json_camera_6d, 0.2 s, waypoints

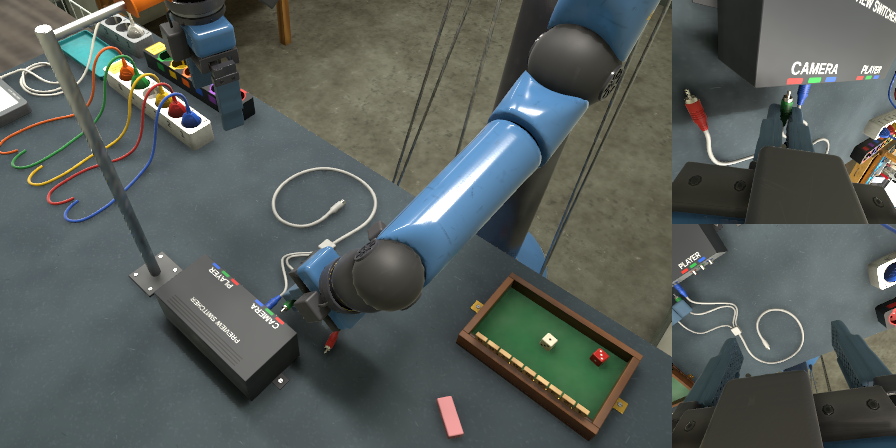R -161 -171 728, 0 64 77, -51 -66 55, 94. L -52 102 755, -48 22 85, -59 -80 -13, 9. Camera 693, 0 -63 -77
{"right": {"position": [-0.161, -0.171, 0.728], "rotation": [-0.860, 0.395, -0.324, -0.511, -0.662, 0.548], "gripper": 0.094}, "left": {"position": [-0.052, 0.102, 0.755], "rotation": [-0.651, 0.561, -0.512, -0.589, -0.798, -0.127], "gripper": 0.009}}

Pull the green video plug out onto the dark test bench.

{"right": {"position": [-0.161, -0.171, 0.729], "rotation": [-0.860, 0.395, -0.324, -0.511, -0.662, 0.549], "gripper": 0.094}, "left": {"position": [-0.048, 0.105, 0.754], "rotation": [-0.654, 0.558, -0.511, -0.633, -0.774, -0.035], "gripper": 0.000}}
